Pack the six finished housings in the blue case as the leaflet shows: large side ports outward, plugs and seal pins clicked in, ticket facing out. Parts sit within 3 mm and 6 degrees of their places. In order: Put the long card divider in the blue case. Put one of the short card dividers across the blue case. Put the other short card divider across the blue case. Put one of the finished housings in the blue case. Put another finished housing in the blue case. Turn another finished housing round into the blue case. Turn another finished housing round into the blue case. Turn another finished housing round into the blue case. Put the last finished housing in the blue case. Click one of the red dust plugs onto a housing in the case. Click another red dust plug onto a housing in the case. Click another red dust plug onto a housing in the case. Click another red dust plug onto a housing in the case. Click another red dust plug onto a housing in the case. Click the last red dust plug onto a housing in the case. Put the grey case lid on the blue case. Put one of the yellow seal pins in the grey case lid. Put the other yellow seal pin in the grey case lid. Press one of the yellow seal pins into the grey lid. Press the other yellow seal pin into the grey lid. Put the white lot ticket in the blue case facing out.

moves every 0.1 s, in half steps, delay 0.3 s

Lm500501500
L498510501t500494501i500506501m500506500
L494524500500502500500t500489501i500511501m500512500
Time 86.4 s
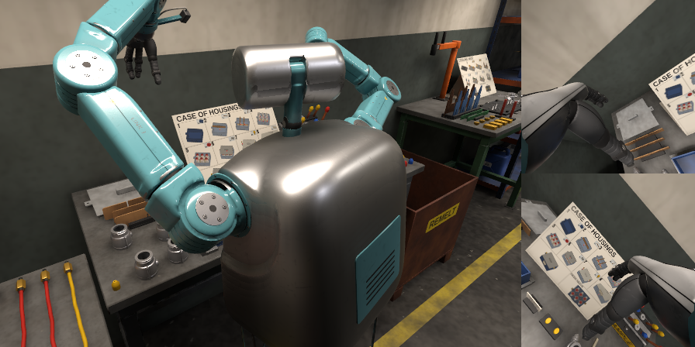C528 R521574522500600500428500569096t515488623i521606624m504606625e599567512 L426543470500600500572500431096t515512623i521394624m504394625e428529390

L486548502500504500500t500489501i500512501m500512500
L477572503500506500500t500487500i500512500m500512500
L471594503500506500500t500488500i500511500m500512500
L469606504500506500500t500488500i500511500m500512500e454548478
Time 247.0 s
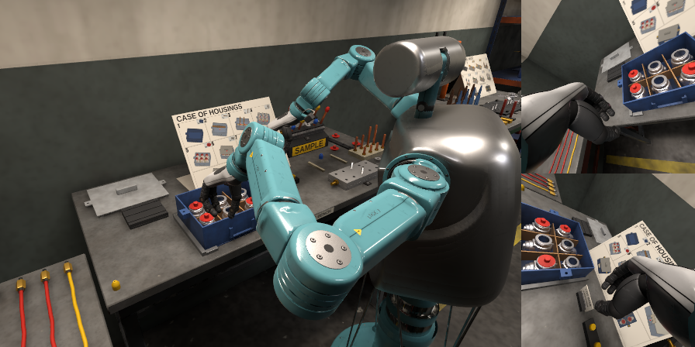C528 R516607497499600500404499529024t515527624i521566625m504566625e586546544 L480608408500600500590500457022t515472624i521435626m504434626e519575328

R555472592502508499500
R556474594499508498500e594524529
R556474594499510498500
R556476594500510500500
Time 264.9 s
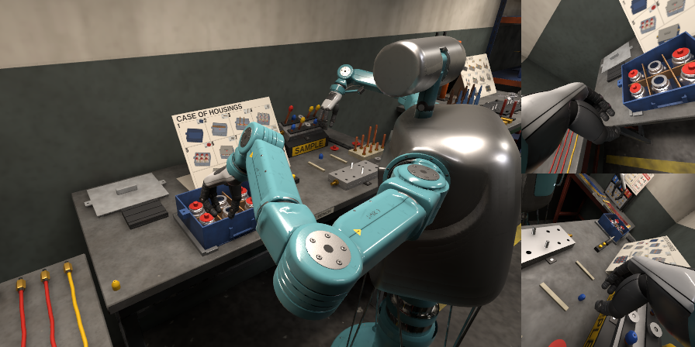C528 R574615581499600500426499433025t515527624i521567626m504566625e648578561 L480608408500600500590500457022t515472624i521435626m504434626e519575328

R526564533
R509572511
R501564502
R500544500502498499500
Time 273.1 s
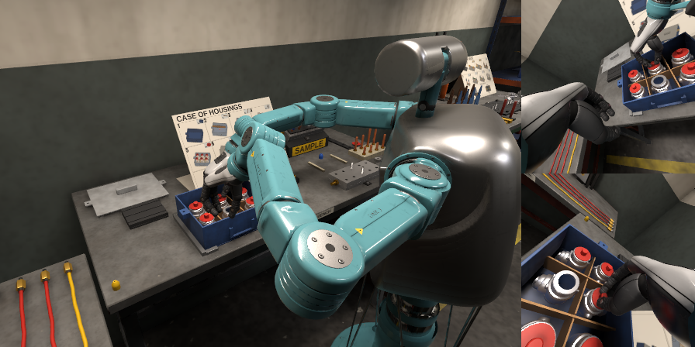C528 R469631465499600500406499467005t514533624i521554625m504553625e553579512 L480607408500600500590500457022t515472624i521435626m504434626e519575328

R500500500m501496498
R500494500
R500492500
Rt501510497i498493498m500497499
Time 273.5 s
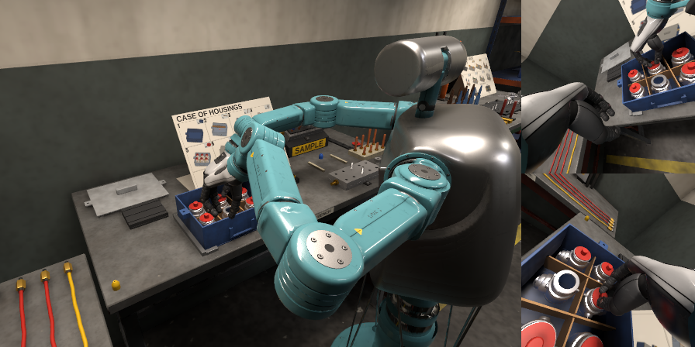C528 R469631465500600500406500467005t515534624i522554625m503553625e553581512 L480608408500600500590500457022t515472624i521435626m504434626e519575328

hold
hold
hold
hold
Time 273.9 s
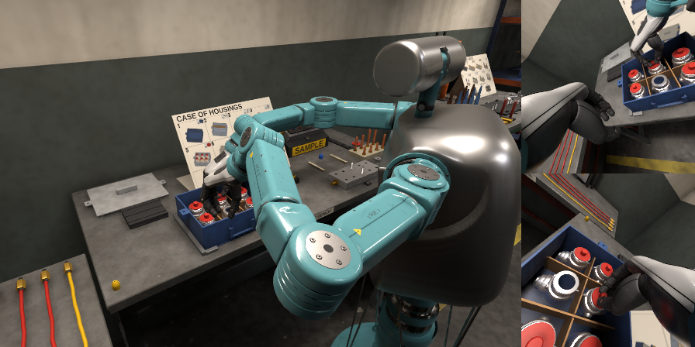C528 R469630465500600500406500467005t515534624i522555625m504553625e553580512 L480608408500600500590500457022t515472624i521435626m504434626e519575328

R498498501500496500500
R498498501500490500500
R498498501500488500500
R498500501500488500500
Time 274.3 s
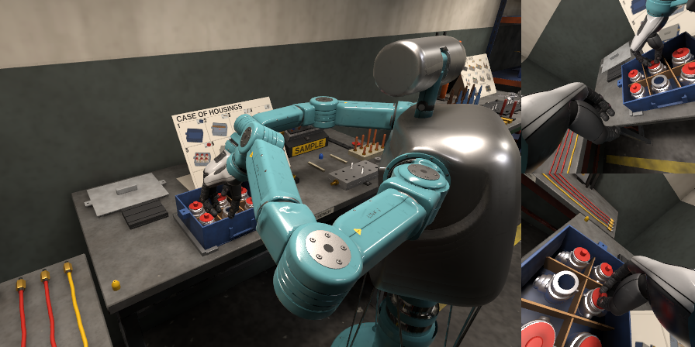C528 R469630465500600500406500466005t515534624i521555626m504553625e553580512 L480608408500600500590500457022t515472624i521435626m504434626e519575328

R498506501
R500510500t501508498i500494498
Rt500503499i500498499m500499499
Rt500499500i500501500m500501500
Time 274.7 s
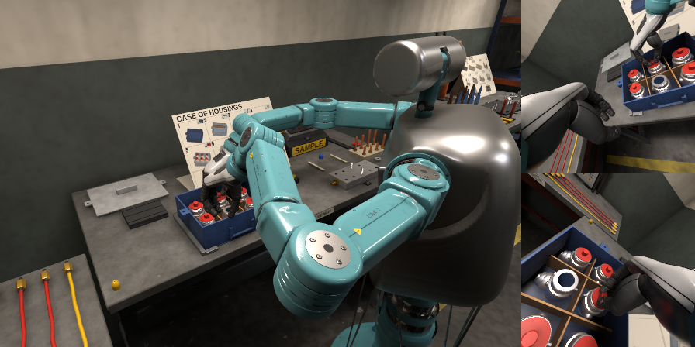C528 R468630465500600500409500459005t515534624i521555626m504553625e553582512 L480608408500600500590500457022t515472624i521435626m504434626e519575328

R500502500t500499500i500502500m500502500
Rt500499500i500503500m500503500
Rt500498500i500503500m500503500
Rt500494500i499508500m500508500
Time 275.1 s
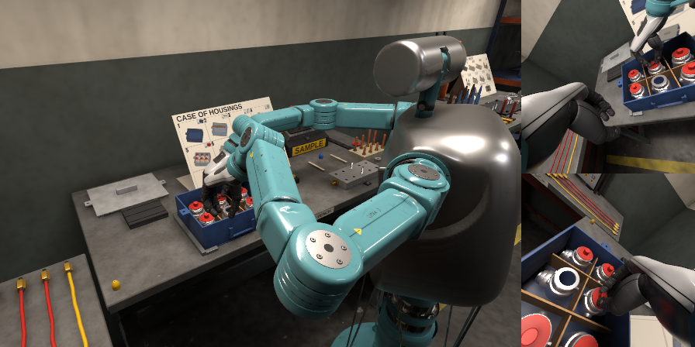C528 R469631465500600500409500459008t514532624i521556626m504554625e553582512 L480608408500600500590500457022t515472624i521435626m504434626e519575328

Rt501492500i500511500m500510500
Rt501492500i500511500
Rt501497500i500509500
Rt500502500i500502500
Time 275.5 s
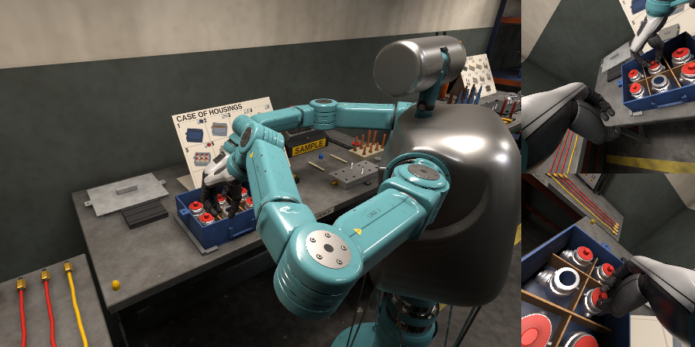C528 R469631465500600500409500459015t514529624i521560625m504559625e553582512 L480608408500600500590500457022t515472624i521435626m504434626e519575328

Rt500504500i500497500
Rm501501501
hold
R500498500t500501500
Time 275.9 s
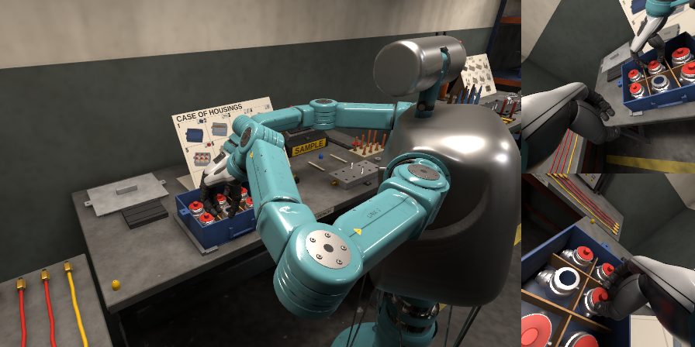C528 R469631465500600500409500459026t515526624i521568625m504565625e553582512 L480608408500600500590500457022t515472624i521435626m504434626e519575328

R500486500
R503472503t500499500i500501500m500501500
R520462518
R539462538500498500500
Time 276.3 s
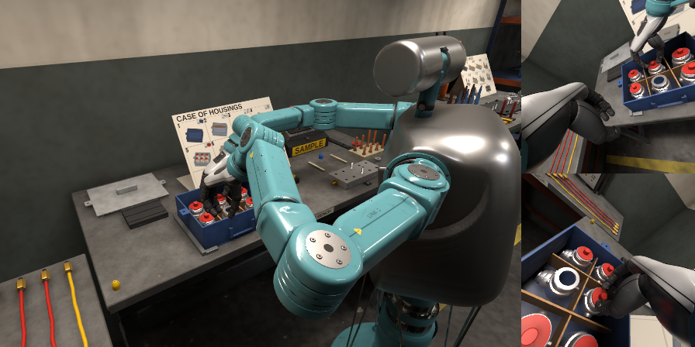C528 R469631465500600500409500459023t515528624i521566625m505566626e553582512 L480608408500600500590500457022t515472624i521435626m504434626e519575328

R561470559
R574480571500498500500e554484601
R581488577500496500500e564486599
R582492579499496498500
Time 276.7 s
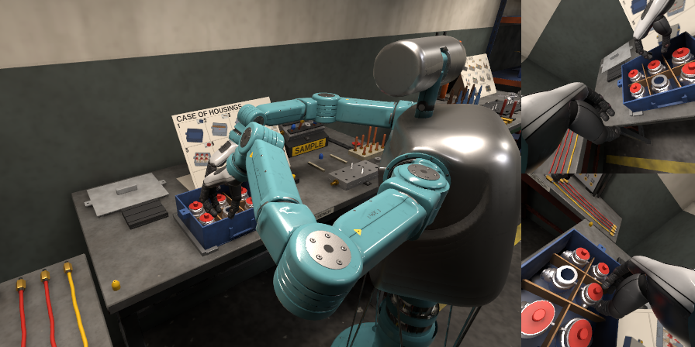C528 R476623473499600500409499458025t515527624i521567625m505566626e558578524 L480608408500600500590500457022t515472624i521435626m504434626e519575328

R582496579
R582500579499498498500
R582500579499496498500
R582498579e590500561
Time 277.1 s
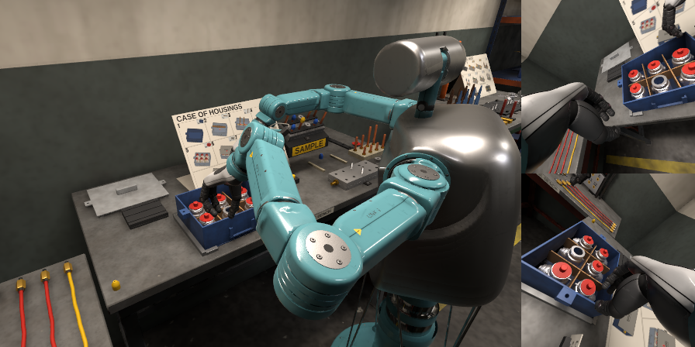C528 R491621487499600500410499456025t515527624i521567625m505566626e569576539 L480608408500600500590500457022t515472624i521435626m504434626e519575328

R582500579501496497500e593498553
R581500577e594502546
R582502579e598506538
R580502580499496498500e599506531
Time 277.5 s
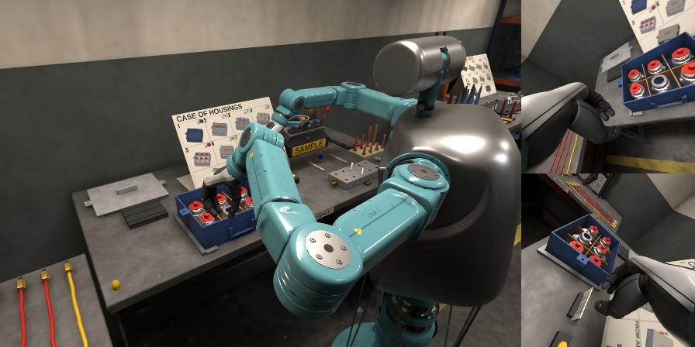C528 R507620503499600500411499455025t515527624i521567625m505566626e586577554 L480608408500600500590500457022t515472624i521435626m504434626e519575328

R582502579e602504523
R582504579499496498500
R580502580
R579504578499498498500
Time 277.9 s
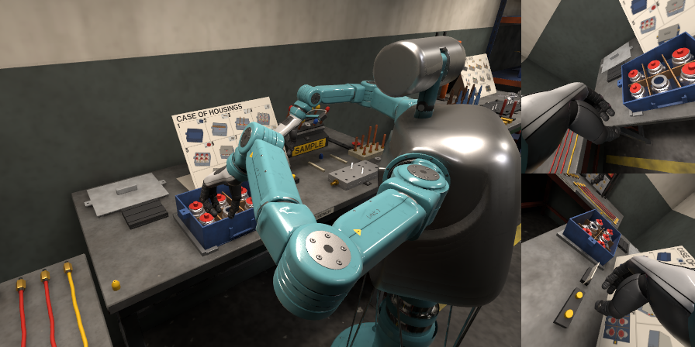C528 R527621522499600500412499452025t515527624i521567625m505566626e613578564 L480608408500600500590500457022t515472624i521435626m504434626e519575328

R581504577499496498500
R581506577
R579506578
R579504578502498499500
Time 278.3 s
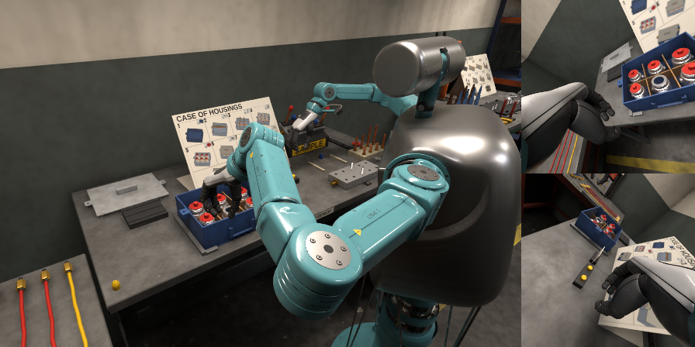C528 R543621539499600500413499451025t515527624i521567625m505566626e634580564 L480608408500600500590500457022t515472624i521435626m504434626e519575328

R580506580501496497500
R581506577499496498500
R579508578
R579508578500498500500
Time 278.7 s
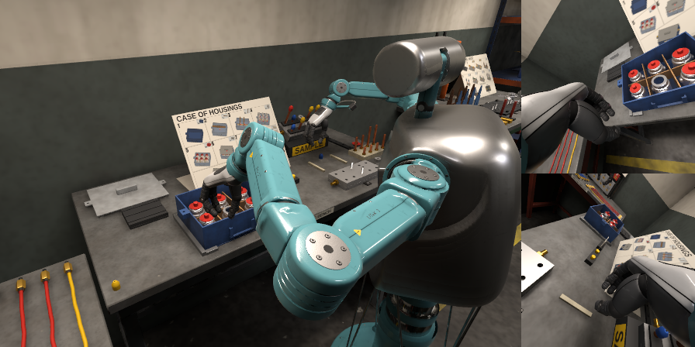C528 R560622555499600500414500449025t515527624i521567625m505566626e650579561 L480608408500600500590500457022t515472624i521435626m504434626e519575328

R579508578502496499500
R581508577
R579510578
R579512578499498498500e511506495
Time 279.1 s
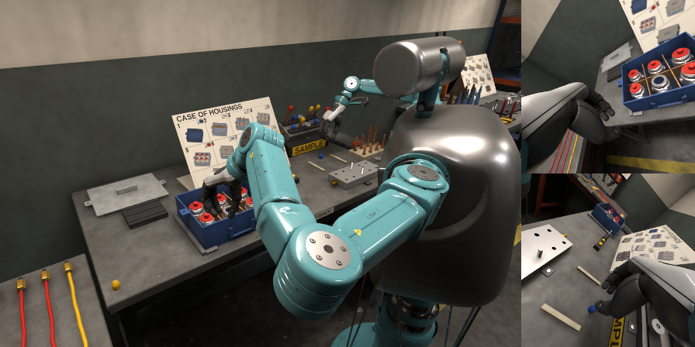C528 R575624569499600499415499448025t515527624i521567625m505566626e658579557 L480608408500600500590500457022t515472624i521435626m504434626e519575328

R579512578499496498500
R579512578
R578516576502498499500
R578520574502496499500
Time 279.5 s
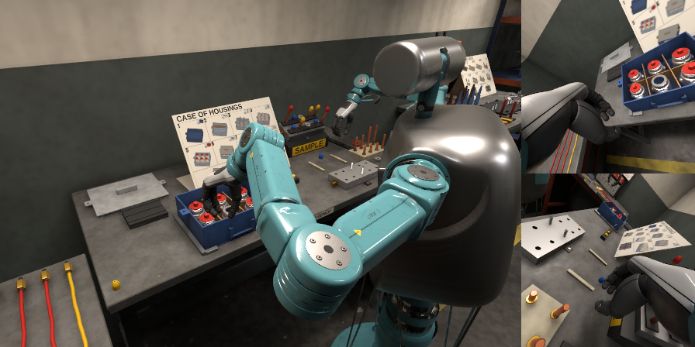C528 R592626586499600499416499446025t515527624i521567625m505566626e663578555 L480608408500600500590500457022t515472624i521435626m504434626e519575328

R572524570
R559528560501498497500
R537530539
R516528517
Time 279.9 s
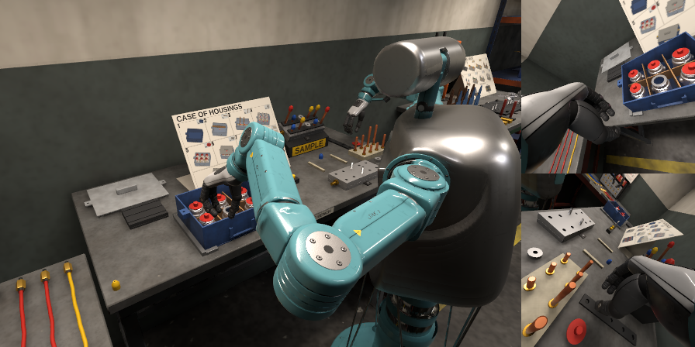C528 R610630604499600499417498444025t515527624i521567625m505566626e658579557 L480608408500600500590500457022t515472624i521435626m504434626e519575328

R504518505
hold
R498502501
hold
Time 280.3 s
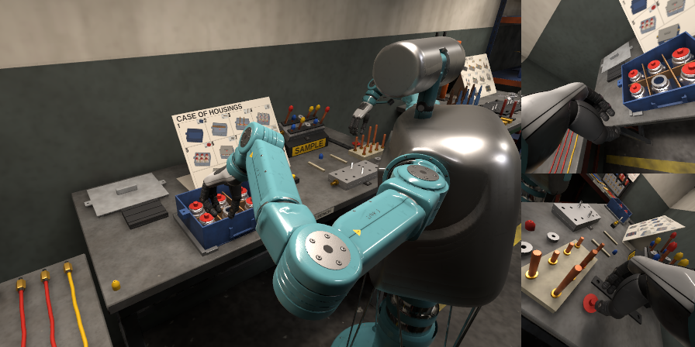C528 R616635609499600499418499443025t515527624i521567625m505566626e653580560 L480608408500600500590500457022t515472624i521435626m504434626e519575328

hold
R500500500
R500502500
R498508501
R498518501
R499532503
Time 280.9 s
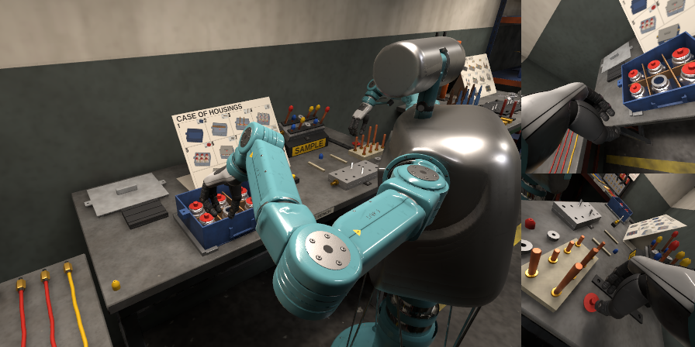C528 R615635609500600500418500443025t515527624i521567625m505566626e653581560 L480608408500600500590500457022t515472624i521435626m504434626e519575328

R499542503t500502500i500498500m500497500
R498538501t500505500i500495500m500495500
R500526500m500495500
R500512500t500504500i500495500m500494500
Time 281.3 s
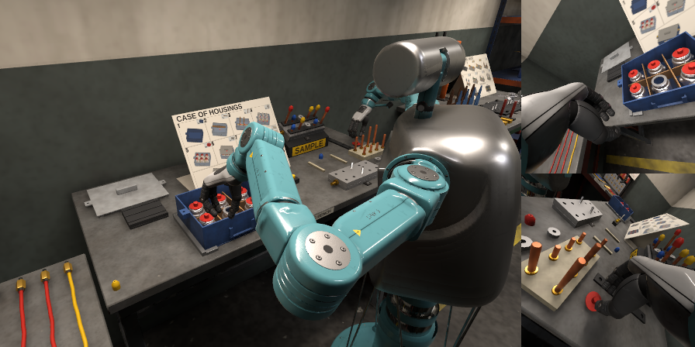C528 R615639609500600500418500443025t515527624i521567625m505566626e652581560 L480608408500600500590500457022t515472624i521435626m504434626e519575328

Rt500504500i500495500m500494500
Ri500495500m500494500
Rt500504500i500495500m500494500
Rt500504500m500494500
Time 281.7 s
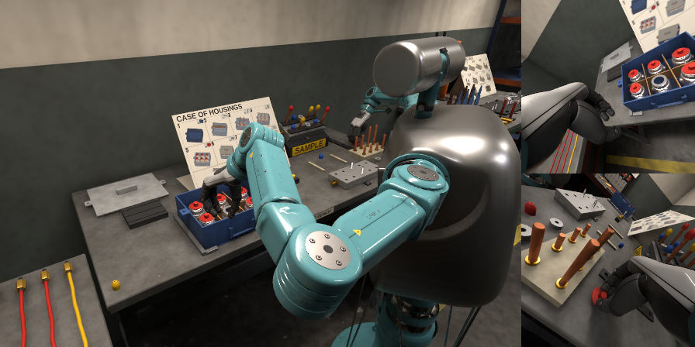C528 R615645609500600500418500443014t515532624i521561625m505560626e650582561 L480608408500600500590500457022t515472624i521435626m504434626e519575328

Rt500501499i500498499m500499499
Rt500507498i500495498m500499498
Rt501513496i500492497m500498498
Rt501516495i499490497m500496498
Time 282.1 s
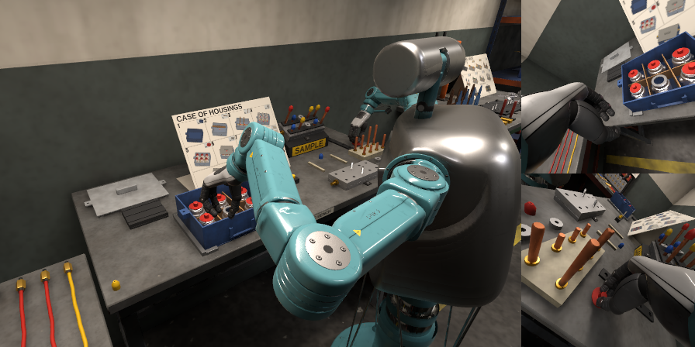C528 R615645609500600500418500443008t515533625i521558626m504554626e650582561 L480608408500600500590500457022t515472624i521435626m504434626e519575328

Ri499490496
Rt501515495i499489496m500494498
R500494500t502515495
R500480500m500495498
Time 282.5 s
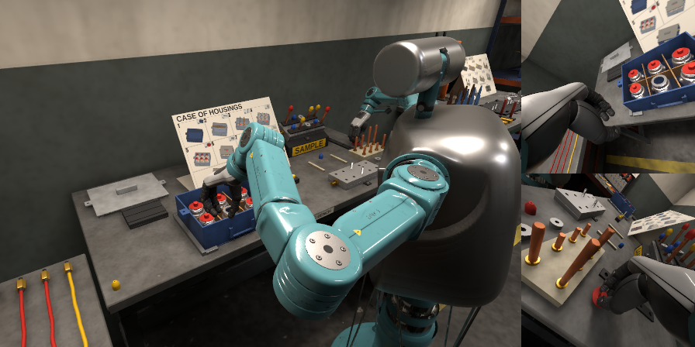C528 R615645609500600500418500443006t515535624i521557625m504555625e650582561 L480608408500600500590500457022t515472624i521435626m504434626e519575328

R500458500
R500434500
R484428487
R455440464
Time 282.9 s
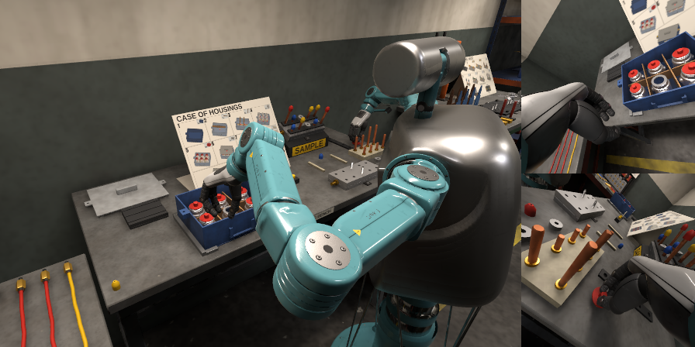C528 R615643609500600500418500443005t515535624i521556625m504553625e651582560 L480608408500600500590500457022t515472624i521435626m504434626e519575328

R432458445499502498500
R422472435500504500500
R419482429500504500500
R420490425498504501500e517502493
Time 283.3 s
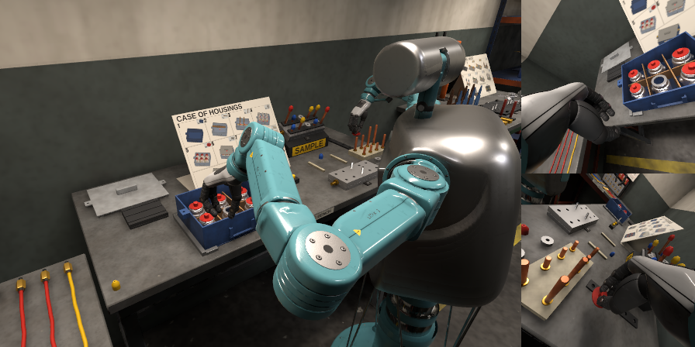C528 R609629605500600500417500444005t515535624i521557625m504553625e657579558 L480608408500600500590500457022t515472624i521435626m504434626e519575328

R421492422499504503500e508504499
R421492422499504503500e502504499
R424494421498504501500
R426496418498506501500
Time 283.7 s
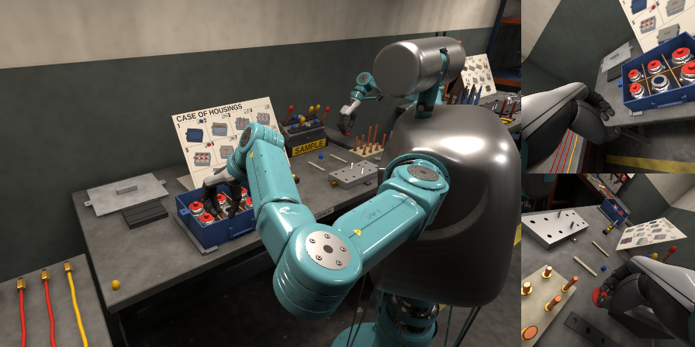C528 R592625590501600501416501446004t515535624i521557625m504553625e661579556 L480608408500600500590500457022t515472624i521435626m504434626e519575328

R425494416
R429494415499504503500
R432496413498504501500
R434496412500504500500
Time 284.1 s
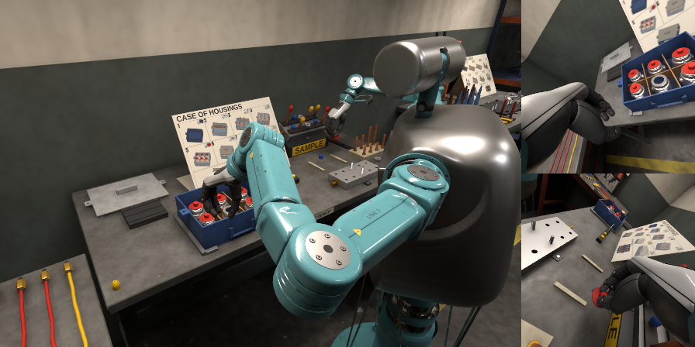C528 R578624575501600501414501449004t515535624i521557625m504553625e659579557 L480608408500600500590500457022t515472624i521435626m504434626e519575328

R436496412500504500500
R439496408499504503500
R441496408499504503500
R444498406498504501500e438500517
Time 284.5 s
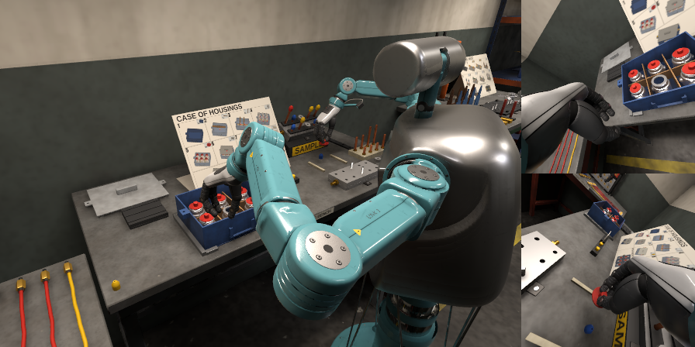C528 R564623557501600501413501451004t515535624i521557625m504553625e653579560 L480608408500600500590500457022t515472624i521435626m504434626e519575328

R446498405500506500500e431494515
R447496403
R451498401498504501500
R453498400498506501500
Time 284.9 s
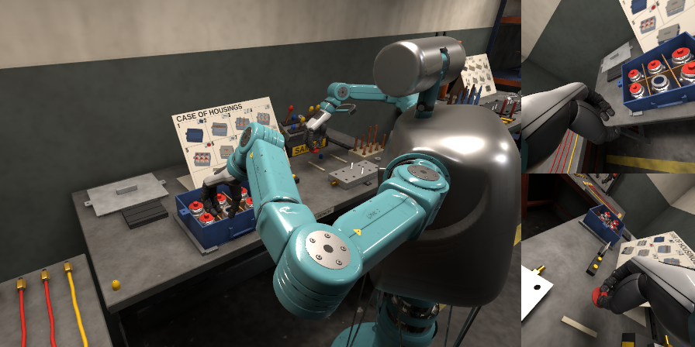C528 R550622534501600500411501454004t515535624i521557625m504553625e638579564 L480608408500600500590500457022t515472624i521435626m504434626e519575328

R457498399
R458498398501504502500
R460498397499504503500e397490481
R463498398498506501500
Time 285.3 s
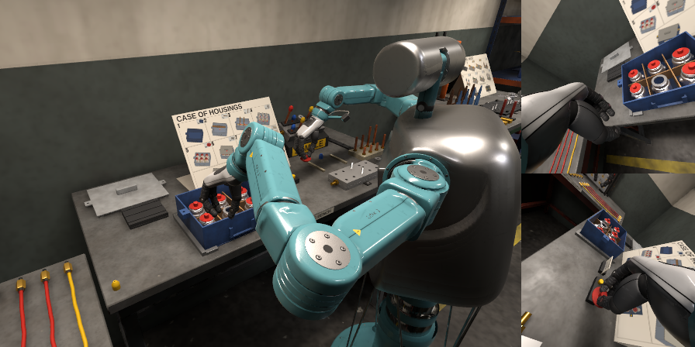C528 R541622516501600500410501457004t515535624i521557625m504553625e623579565 L480608408500600500590500457022t515472624i521435626m504434626e519575328

R467498397
R468500394500504500500
R470500394500504500500i499488496m501497499
R474500394500506500500e399490433
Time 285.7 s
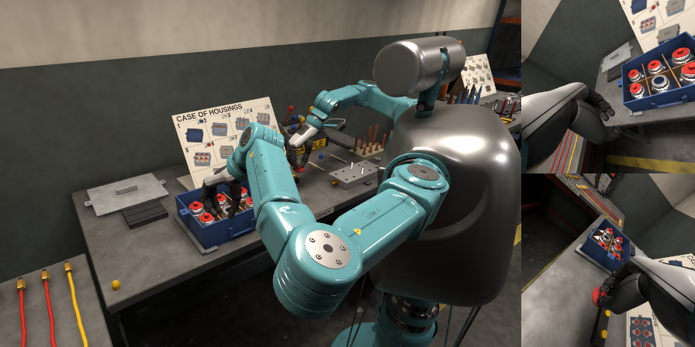C528 R533621495500600500408500460004t515535624i521557625m504553625e601577561 L480608408500600500590500457022t515472624i521435626m504434626e519575328

R476498393e407488426
R478498392499504503500e415492418
R482500397499504503500e425496416
R486500407e439496419
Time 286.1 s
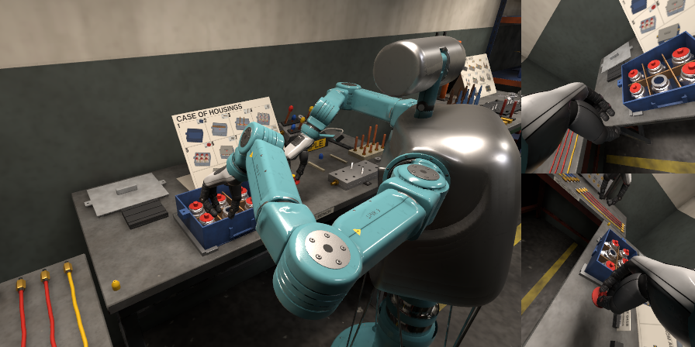C528 R526621469501600501407501463005t515535624i522556626m505554625e574575544 L480608408500600500590500457022t515472624i521435626m504434626e519575328

R489500425500502500500e455496432
R491498447
R496500469498502501500
hold
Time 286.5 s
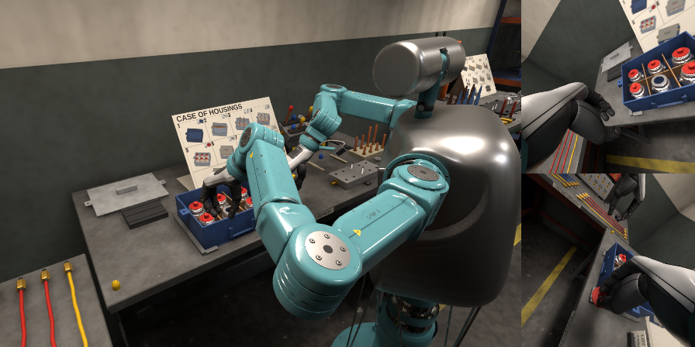C528 R523621451500600500406501465005t515535624i522556626m505554626e562575531 L480608408500600500590500457022t515472624i521435626m504434626e519575328

hold
R500500500
hold
hold
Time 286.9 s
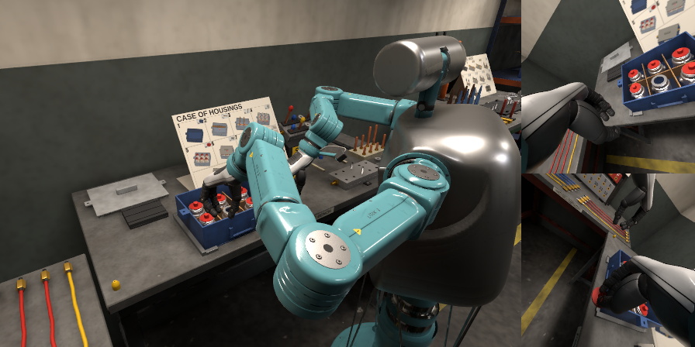C528 R522621443500600500406500467005t515535624i522556626m505554626e558574524 L480608408500600500590500457022t515472624i521435626m504434626e519575328

hold
B500502498
B501509491
B503518480
B505528470
B506537461
